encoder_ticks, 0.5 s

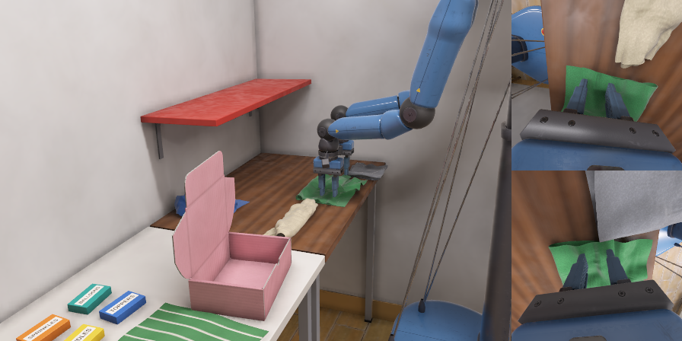R joints -10 11 69 0 -80 -80, 485 -145 40, 0 0 -100, -100 0 0, 36. L joints -18 9 71 0 -81 -72, 461 96 40, -1 0 -100, 100 0 -1, 35. Torso joints 841. Base. Camera -3 1627 642, 41 -86 -31, -91 -42 -5
1934,2174,2828,2047,1139,1137,36,1849,2151,2860,2048,1130,1224,35,841,0,0,2048

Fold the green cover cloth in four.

1932,2195,2746,2047,1200,1139,36,1850,2173,2778,2048,1192,1223,35,841,0,0,2048
